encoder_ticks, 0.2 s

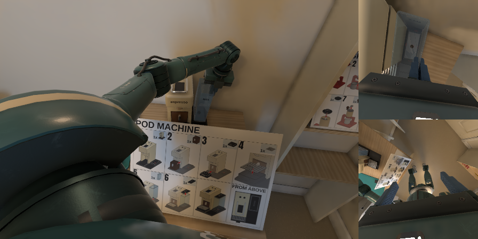R joints 152 3 -123 48 -27 115 -140, 412 -64 631, 0 0 -100, 0 -100 0, 110. L joints 76 42 -69 50 57 -88 54, 608 469 179, 10 29 -95, 75 -65 -12, 3. Torso joints 430. Base. Head 50 41. Camera 83 65 586, 48 58 -66, 77 -64 0
3779,2081,645,2594,1737,3360,461,110,2910,2525,1265,2621,2699,1046,2664,3,430,0,0,2048,2622,2517

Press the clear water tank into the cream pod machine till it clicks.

3779,2082,645,2595,1737,3359,460,110,2893,2555,1293,2630,2734,1070,2646,0,430,0,0,2048,2621,2517
